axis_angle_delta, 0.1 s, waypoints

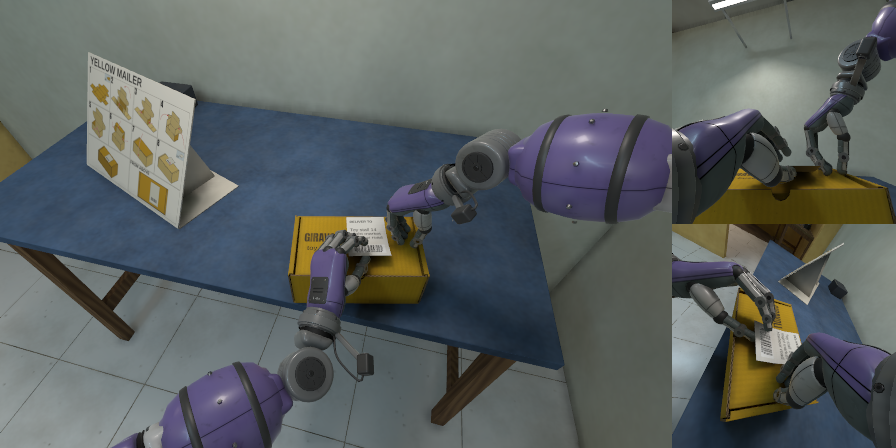R 530 -134 114, -7 -11 -99, 55 83 -13, 9, tips 15 34 125, 21 58 125, 4 59 125, -12 60 122. L 491 -45 127, 75 -54 -38, -58 -26 -78, 16, tips 15 -31 125, 21 -63 126, 4 -62 125, -12 -63 121. Base. Head 0 48. Camera 138 0 591, 67 0 -74, 0 -100 0

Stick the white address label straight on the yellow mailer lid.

right position: 0.0 -0.2 -0.4; rotation: -0.82 0.56 -0.11 0.3; gripper: 1.1; thumb: 0.1 0.0 0.0; index: 0.0 0.4 0.1; middle: 0.0 0.1 0.1
left position: 0.8 0.0 0.0; rotation: 0.04 0.02 1.00 0.7; gripper: 1.7; thumb: 0.0 0.1 -0.1; index: 0.0 0.1 -0.1; middle: 0.0 0.1 0.0
base: 0.0 0.0 0.0
head: 0.6 -0.1
